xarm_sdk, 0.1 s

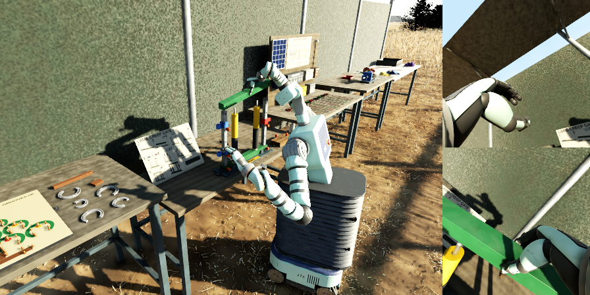R 505 -107 494, 26 11 -96, 94 -26 22, 34, tips 13 17 107, 18 64 108, 2 64 110. L 352 511 353, 89 -39 -22, -33 -24 -91, 33, tips 13 -17 104, 20 -62 105, 6 -62 105. Base. Camera -126 1500 883, 42 -81 -41, -89 -45 -2
right.set_servo_cartesian([504.9, -106.9, 493.6, 167.1, -9.9, 76.9])
right.set_gripper_position(360)
right.move_thumb(12.7, 17.3, 107.2)
right.move_index(18.4, 64.0, 107.8)
right.move_middle(2.3, 64.0, 110.0)
left.set_servo_cartesian([352.0, 511.2, 353.3, -103.3, -20.3, -108.9])
left.set_gripper_position(344)
left.move_thumb(12.7, -16.8, 104.5)
left.move_index(20.3, -61.9, 105.3)
left.move_middle(5.8, -62.1, 105.3)
base.move(0.0, 0.0, 0.0)

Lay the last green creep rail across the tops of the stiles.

right.set_servo_cartesian([504.5, -109.0, 484.6, 167.1, -9.9, 76.9])
right.set_gripper_position(202)
right.move_thumb(15.5, 48.4, 99.3)
right.move_index(17.6, 48.8, 105.2)
right.move_middle(3.2, 48.8, 105.9)
left.set_servo_cartesian([351.4, 510.9, 353.7, -103.3, -20.2, -108.9])
left.set_gripper_position(345)
left.move_thumb(12.7, -16.9, 104.5)
left.move_index(20.3, -61.2, 105.3)
